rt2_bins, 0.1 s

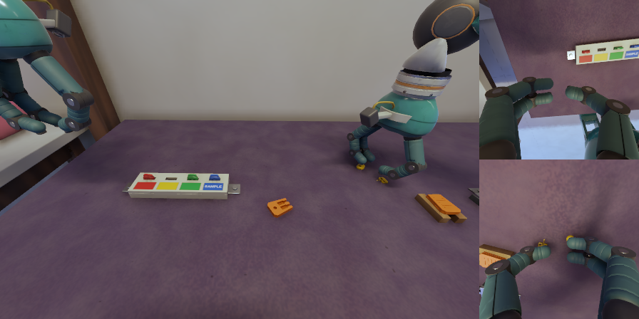R 484 -268 13, -1 1 -100, 94 34 0, 22, tips 0 -20 130, 12 19 131, -12 19 130. L 415 240 132, -1 0 -100, -18 -98 1, 16, tips 0 17 130, 12 -16 130, -12 -16 130. Base. Head 0 36. Camera 195 0 244, 81 0 -59, 0 -100 0

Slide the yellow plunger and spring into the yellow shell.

0 123 124 126 128 128 96 211 128 128 128 128 128 128 128 128 128 128 128 128 128 128 128 222 128 128 128 128 128 128 128 128 128 128 128 128 128 128
